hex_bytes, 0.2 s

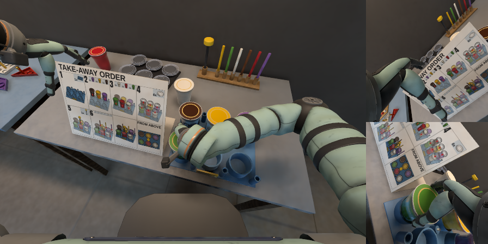R -5 469 224, 0 100 0, -27 0 96, 81, tips 10 -4 104, 18 93 101, 2 90 103. L -290 258 312, 0 100 0, -24 0 -97, 81, tips 10 25 96, 19 -101 98, 4 -101 103. Base. Head 0 52. Camera 584, 0 83 55, 100 0 0

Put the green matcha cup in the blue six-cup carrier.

7FF7FE822800800800299800800800800800800800800800800800800800800800000800800800800800800800800800800800800800800
